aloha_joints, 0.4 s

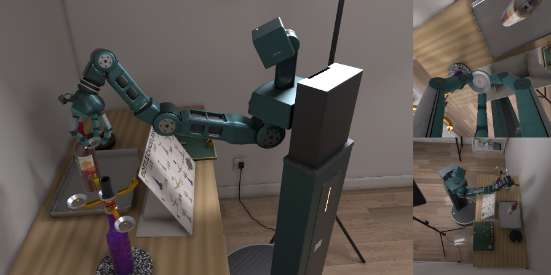R joints -53 96 53 23 -112 165, 382 472 351, -3 1 -100, -9 -100 -1, 38, tips 0 -28 152, 23 13 152, -24 14 152. Torso joints 410. Base. Camera -511 856 901, 61 -59 -52, -70 -71 -2
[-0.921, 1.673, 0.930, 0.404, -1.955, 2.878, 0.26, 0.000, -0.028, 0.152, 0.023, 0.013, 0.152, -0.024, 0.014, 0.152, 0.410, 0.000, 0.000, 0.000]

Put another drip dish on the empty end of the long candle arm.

[-1.117, 1.727, 0.824, 0.336, -1.899, 2.858, 0.16, 0.000, -0.022, 0.150, 0.018, 0.008, 0.149, -0.020, 0.009, 0.150, 0.410, 0.000, 0.000, 0.000]
